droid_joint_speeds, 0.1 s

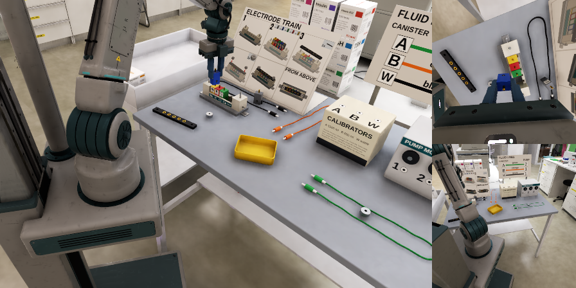R joints -65 30 -25 96 15 57 -75, 419 380 130, 0 -1 -100, 94 34 -1, 27. Torso joints 534. Base. Camera 162 -617 637, 20 75 -62, 97 -23 4

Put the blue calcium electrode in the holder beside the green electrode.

[0.42, 0.20, 0.20, -0.22, -0.03, -0.10, -0.85, 1.00, 0.000, 0.000, 0.000, 0.00]
